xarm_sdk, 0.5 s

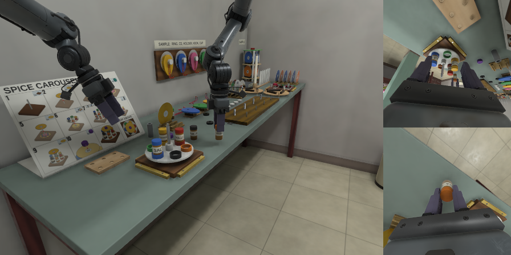R 150 -215 852, 1 0 -100, -71 70 0, 28. L 351 102 953, -34 -30 -89, 64 -77 0, 70. Base. Camera -257 527 1164, 55 -76 -35, -81 -58 -3
right.set_servo_cartesian([150.4, -215.0, 851.9, -179.8, 0.4, -134.8])
right.set_gripper_position(253)
left.set_servo_cartesian([350.9, 102.1, 953.5, 179.7, 27.0, 39.9])
left.set_gripper_position(635)
base.move(0.0, 0.0, 0.0)

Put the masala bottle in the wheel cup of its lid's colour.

right.set_servo_cartesian([165.4, -108.6, 887.6, -180.2, -0.1, -135.2])
right.set_gripper_position(1)
left.set_servo_cartesian([351.1, 103.4, 953.8, 179.7, 27.0, 39.9])
base.move(-0.1, 0.1, 0.0)
